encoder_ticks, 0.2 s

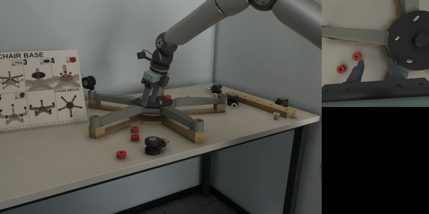R joints -22 51 -25 76 30 41 163, 734 91 105, 31 5 -95, 10 -100 -2, 53. Torso joints 460. Camera 75 974 427, 54 -79 -30, -82 -57 1
1797,2625,1761,2908,2391,2514,3903,53,460

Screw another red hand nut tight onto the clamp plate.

1721,2610,1739,2974,2450,2406,3871,53,460
